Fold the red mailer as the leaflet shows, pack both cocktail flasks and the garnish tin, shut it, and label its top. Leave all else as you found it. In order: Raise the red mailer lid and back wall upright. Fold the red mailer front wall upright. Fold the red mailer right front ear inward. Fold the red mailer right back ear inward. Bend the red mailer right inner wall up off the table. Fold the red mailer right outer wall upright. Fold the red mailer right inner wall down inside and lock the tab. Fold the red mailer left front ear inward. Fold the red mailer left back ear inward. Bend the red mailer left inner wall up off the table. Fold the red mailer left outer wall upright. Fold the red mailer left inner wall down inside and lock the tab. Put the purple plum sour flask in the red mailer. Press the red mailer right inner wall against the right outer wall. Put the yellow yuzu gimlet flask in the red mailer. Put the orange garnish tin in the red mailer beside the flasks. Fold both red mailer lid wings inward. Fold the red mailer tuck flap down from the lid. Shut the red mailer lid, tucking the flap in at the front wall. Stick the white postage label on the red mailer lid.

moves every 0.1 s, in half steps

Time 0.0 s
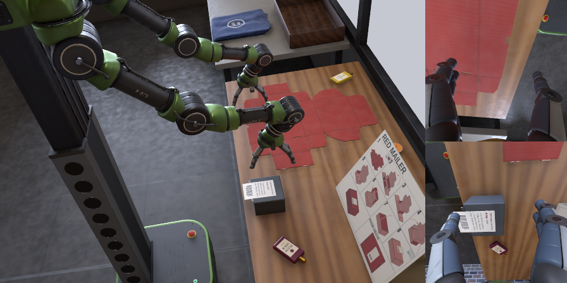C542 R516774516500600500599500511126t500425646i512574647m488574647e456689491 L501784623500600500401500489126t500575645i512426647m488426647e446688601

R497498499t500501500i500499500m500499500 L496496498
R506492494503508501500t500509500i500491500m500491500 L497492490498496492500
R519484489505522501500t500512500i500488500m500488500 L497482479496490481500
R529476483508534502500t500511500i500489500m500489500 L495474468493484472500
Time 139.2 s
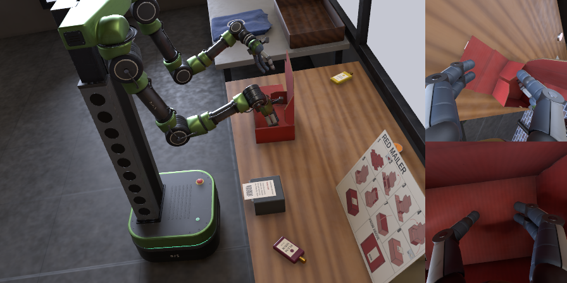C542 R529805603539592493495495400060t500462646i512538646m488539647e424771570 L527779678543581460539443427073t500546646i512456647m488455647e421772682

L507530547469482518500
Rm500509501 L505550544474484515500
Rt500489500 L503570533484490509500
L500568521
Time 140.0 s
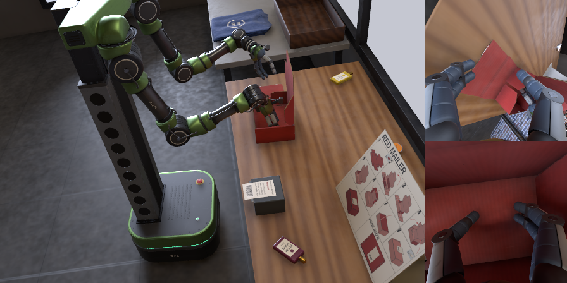C542 R529805603539592493495494400060t500461646i512538646m488539647e425771570 L528792686540578452549437440073t500546646i512456647m488455647e421771685

hold
hold
Rm500507501
hold
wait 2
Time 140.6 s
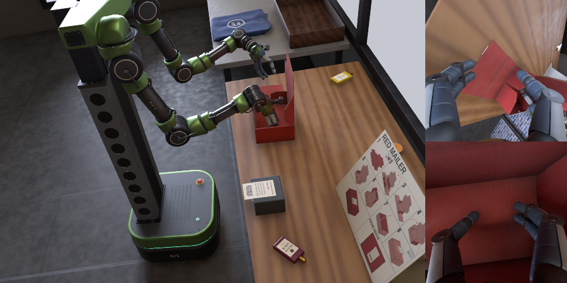C542 R529805603539592494495495400061t500461645i512538646m488539646e424771570 L528792686540578452549437440073t500546646i512456647m488455647e421771685

L501522497498500501500
Rm500506501 L501542495
Rm500506502 L501548495
L502538496
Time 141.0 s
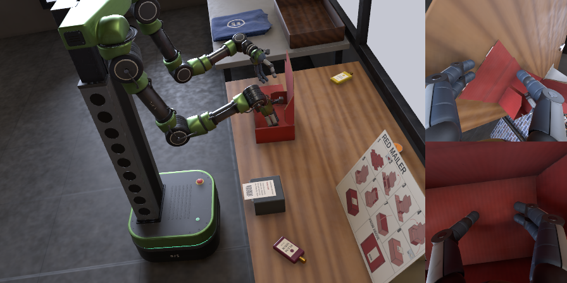C542 R529805603539592493495495400061t500461645i512538646m488539646e424771570 L528798685540578451549437440073t500546646i512456647m488455647e420772684

L501524495499498498500
Rm500506502 L500512488
L500504484
L502502483
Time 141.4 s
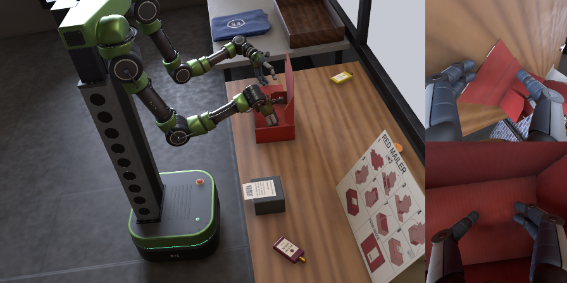C542 R529805603539592493495494400061t500461645i512538646m488538647e425771570 L528800683541577451549436441072t500546646i512457646m488457647e419772684

Rm500505501 L502502487
L502498492i500498500m500498500
L500494493i500499500
L501488495
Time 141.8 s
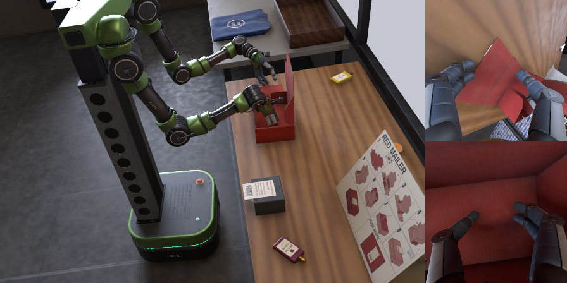C542 R529805603539592493495494400061t500461645i512538646m488539647e424771570 L528799682541577451549436441074t500546646i512456646m488454646e419772683

L501488502
L501494509m500502500
L500506512
L502516511
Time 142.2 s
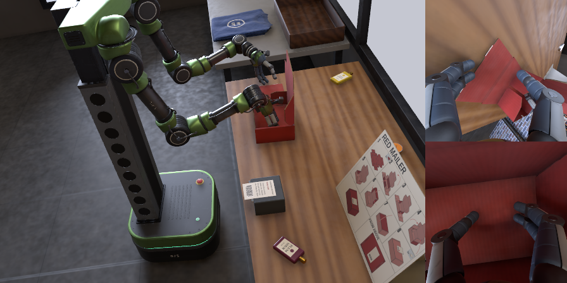C542 R529805603539592493495494400061t500461645i512538646m488538647e424771570 L528799683541577451549436441073t500546646i512456646m488455646e419772684

Rm500505502 L501516502
L501510495
Rt500490501m500504502 L502504487
L501504486
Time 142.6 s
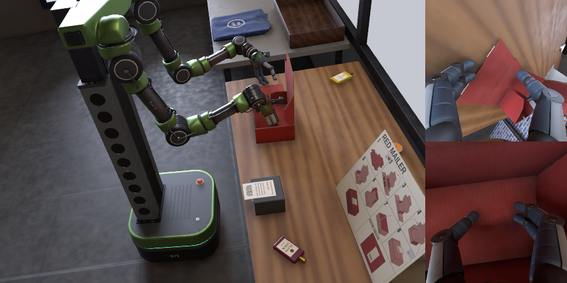C542 R529805603539592493495494400061t500461645i512538646m488538647e425770570 L528800683541577451549436441072t500546646i512456646m488456646e419772684

Rm500504501
Rt500491501 L500502493
L501494495491500501500
L501484497482500501500
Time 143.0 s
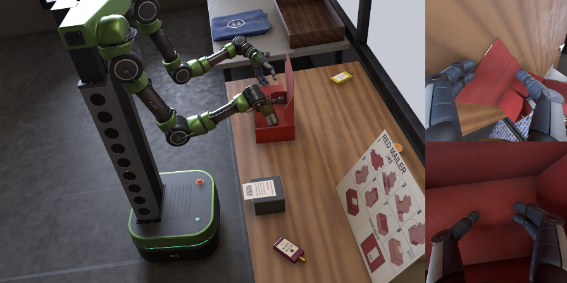C542 R529805603539592493495494400061t500461646i512538646m488538647e425771570 L528799682541576450549435442073t500546646i512456646m488454646e419772683

L501470497478500501500m500501501
L500460493475500501500
L499450482481502499500
Rm500503501 L498440473485502497500m500505500
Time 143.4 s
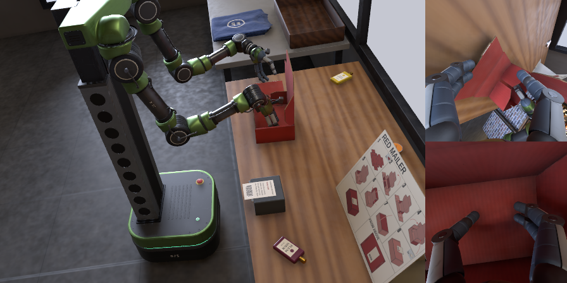C542 R529805603539592493495494400060t500462646i512538646m488539647e424771570 L528792682541569441548428450075t500546646i512456646m488451647e421772685

L498434462491504496500m500507500
Rm500502501 L498434453494504494500m500508500
L497436444499506494500m500508500
Rm500502501 L497442435501508490500
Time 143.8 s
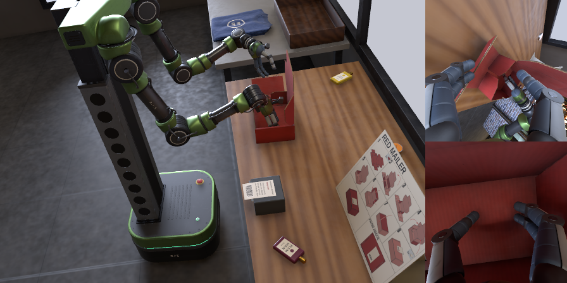C542 R529805603539592493495495400060t500461646i512538646m488539647e424771570 L528780674541567438544426449073t500546646i512456646m488455646e420772683

L498446429503510489500m500507500
Rm500502501 L498450425505510488500m500506501
L496462421509512488500
Rm500502501 L495478417511514487500m500504501
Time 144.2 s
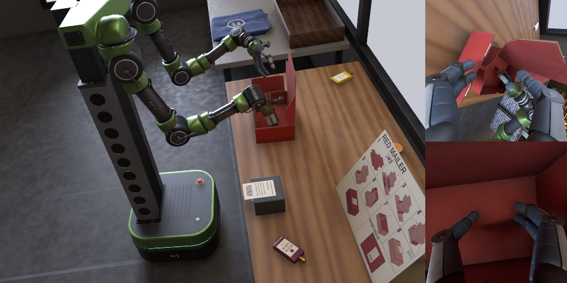C542 R529805603539592493495495400061t500461646i512538646m488538647e424771570 L527771661542567438535426443072t500546646i512456646m488458647e419772681

Rm500501501 L494496418514516485500m500503500
L492510423518520483500m500502500
L491532438520522483500
L492552451523524489500m500501499
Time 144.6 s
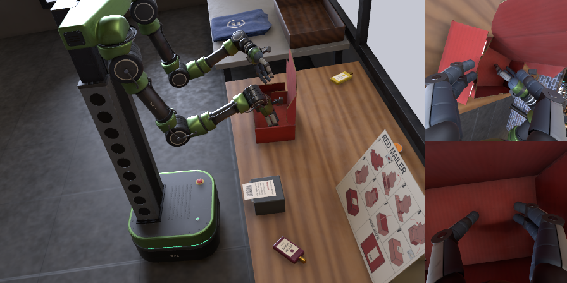C542 R529805603539592493495495400061t500461646i512538646m488538646e424771570 L525774648541570441520430431071t500546646i512456646m488458647e418773678

L497564463522522499500
Rt500492500 L502566471520520511500m500499499
L507564477514516524500
L509558481512514532500m500497500
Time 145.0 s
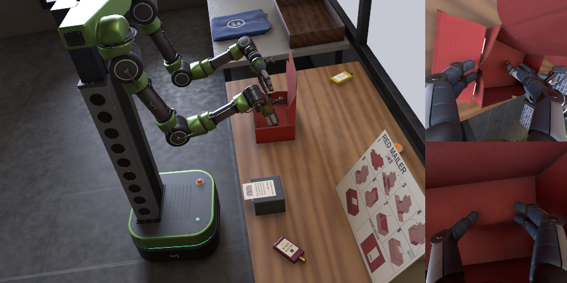C542 R529805602539592493495494400061t500460645i512538646m488538646e424771570 L525786643528579446516440421071t500546646i512456646m488459646e422772677

L508540486508508525500
Rt500493501 L505520493504504514500m500496501
Lm500496501
Lm500496501
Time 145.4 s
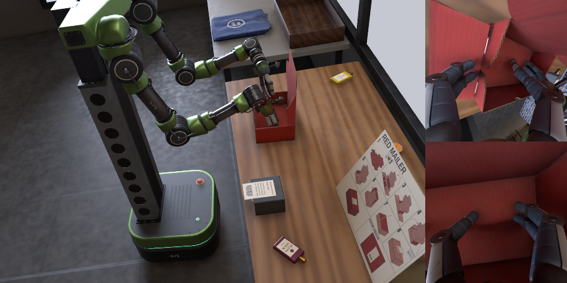C542 R529805602538592493495494400061t500460645i512538646m488538646e425771570 L525790641519583447519444419072t500546646i512456646m488457647e428770677

Lm500496501
Rt500493502m500501502 L499498503499502498500t500504500i500496500m500492500
L490486518500512493500t500512500i500488500m500482499
Rt500494502 L479472535500524484500t500516500i500484500m500476498
L472460547500532479500m500478498
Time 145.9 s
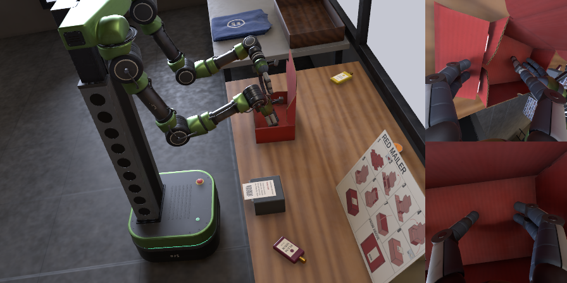C542 R529805603539592493495494400061t500461646i512538646m488538647e425771570 L524787644520582446511443418094t500555646i512446647m488442647e428770678

L470462552500534479500m500486498
L476478563500530484500
L481502571499524491500m500506501
Rm500500501 L492534565497514499500m500509502
